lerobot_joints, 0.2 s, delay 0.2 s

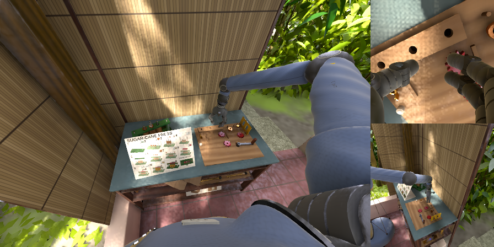R joints 97 49 -124 90 -61 4 -107, 791 -444 115, 0 0 -100, -53 -85 0, 39, tips 0 -32 177, 15 31 178, -15 30 178. Torso joints 873. Base. Head -13 46. Camera 137 -26 869, 68 -15 -72, -22 -98 0
{"j1.pos": 96.6, "j2.pos": 48.6, "j3.pos": -124.3, "j4.pos": 89.7, "j5.pos": -60.7, "j6.pos": 3.9, "j7.pos": -106.9, "grip.pos": 26, "thumb_x.pos": 0.0, "thumb_y.pos": -31.5, "thumb_z.pos": 177.0, "index_x.pos": 15.2, "index_y.pos": 30.5, "index_z.pos": 178.0, "middle_x.pos": -15.2, "middle_y.pos": 30.2, "middle_z.pos": 178.3, "t1.pos": 872.5, "forward.pos": 0.0, "left.pos": 0.0, "turn_left.pos": 0.0, "pan.pos": -12.7, "tilt.pos": 45.7}

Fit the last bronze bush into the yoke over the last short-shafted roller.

{"j1.pos": 94.8, "j2.pos": 53.9, "j3.pos": -124.4, "j4.pos": 85.4, "j5.pos": -59.6, "j6.pos": 4.4, "j7.pos": -117.4, "grip.pos": 26, "thumb_x.pos": 0.0, "thumb_y.pos": -31.6, "thumb_z.pos": 177.0, "index_x.pos": 15.2, "index_y.pos": 31.3, "index_z.pos": 178.5, "middle_x.pos": -15.2, "middle_y.pos": 30.8, "middle_z.pos": 178.0, "t1.pos": 870.3, "forward.pos": 0.0, "left.pos": 0.0, "turn_left.pos": 0.0, "pan.pos": -12.6, "tilt.pos": 45.7}
